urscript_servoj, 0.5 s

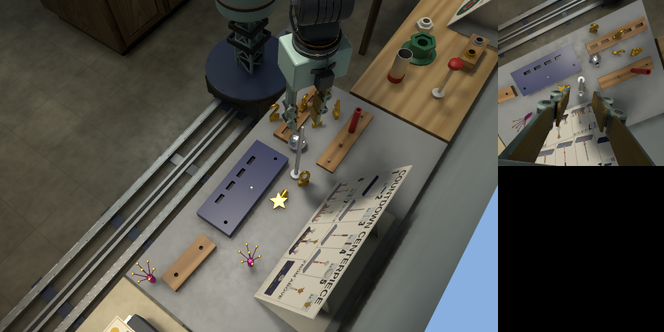R joints 44 48 65 0 67 -13, 720 -674 302, -1 0 -100, 51 86 -1, 49. Torso joints 156. Base. Camera 980 -1179 1077, -32 36 -87, 79 61 -4
servoj([0.7718, 0.8425, 1.1291, -0.0063, 1.1725, -0.2292])
rq_move(184)
set_torso([0.156])
set_base([0.000, 0.000, 0.0000])

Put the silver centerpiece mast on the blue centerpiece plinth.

servoj([0.7744, 0.8557, 1.1552, 0.0006, 1.1288, -0.2328])
set_base([0.000, 0.000, 0.0003])
